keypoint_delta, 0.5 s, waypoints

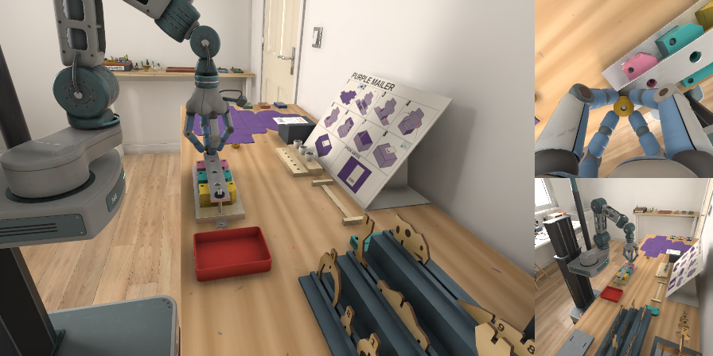R -144 304 768, 0 100 0, -91 0 -41, 28, tips 0 -24 159, 24 0 158, 0 23 157, -23 0 158. Base. Camera 1186, 2 46 89, 100 -5 0

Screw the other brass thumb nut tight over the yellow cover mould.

R508472529501501519498501479t500494499i505500499m500506500r493500500 B500500500
